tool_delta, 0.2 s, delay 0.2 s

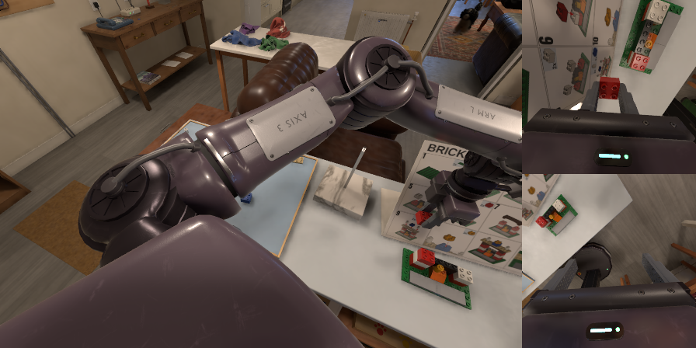R 513 283 -76, 4 100 1, 51 -1 -86, 110. L 420 496 263, 0 100 0, -26 0 -96, 30. Base. Head 54 50. Camera 635, 0 77 64, 100 0 0

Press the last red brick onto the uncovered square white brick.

R500496499500500500500 L497498500500500500470 B509481451 E500500
